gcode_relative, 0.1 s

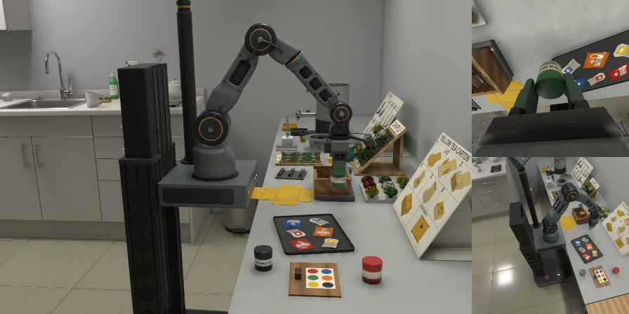R 466 35 166, 0 -1 -100, 3 -100 1, 47. Base. Camera 405 -1564 616, -17 95 -25, 99 16 -3

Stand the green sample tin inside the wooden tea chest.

G91 G1 X-4.6 Y24.9 Z-0.2 A0.0 B0.0 C0.0 S36.3
